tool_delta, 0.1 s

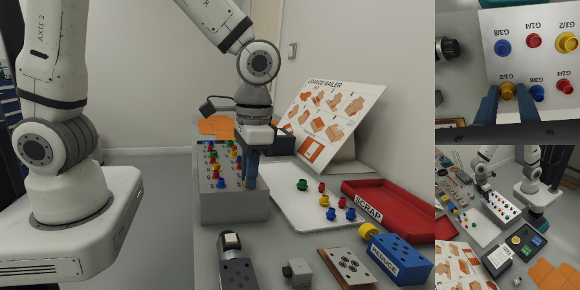R 67 220 404, -1 100 0, -12 0 99, 24. Base. Camera 1114, 0 34 94, 100 -1 0

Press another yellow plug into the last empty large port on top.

R500500499500500500502
